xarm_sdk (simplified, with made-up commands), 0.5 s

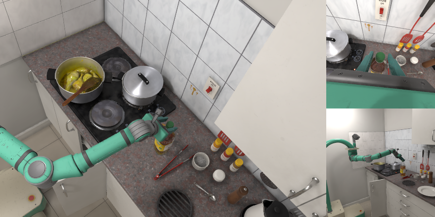R 734 -526 1182, 76 0 -65, 0 -100 0, 55. Camera 114 -887 2394, 45 31 -84, 74 -65 16
arm.set_servo_cartesian([734.2, -526.1, 1181.7, -179.9, -49.8, 0.1])
arm.set_gripper_position(367)

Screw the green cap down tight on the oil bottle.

arm.set_servo_cartesian([734.2, -526.2, 1181.6, -179.9, -49.8, 0.0])
arm.set_gripper_position(169)
